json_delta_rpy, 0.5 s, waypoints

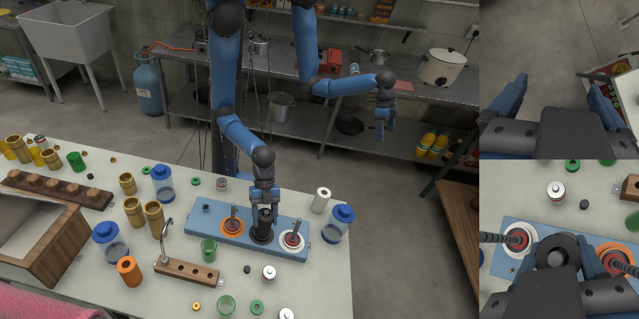R 466 -396 132, 44 -33 -84, -61 -79 -1, 54. L 584 235 234, 42 -2 -91, -4 -100 0, 94. Base. Camera 716 -855 925, -46 54 -70, 73 68 6

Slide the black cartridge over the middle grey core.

{"right": {"position": {"x": 0.2, "y": 0.0, "z": -0.3}, "grip": 0.72}, "left": {"position": {"x": 0.1, "y": 0.0, "z": 0.0}}, "base": {"forward": 0.1, "left": 0.0, "turn_left": 0.0}}
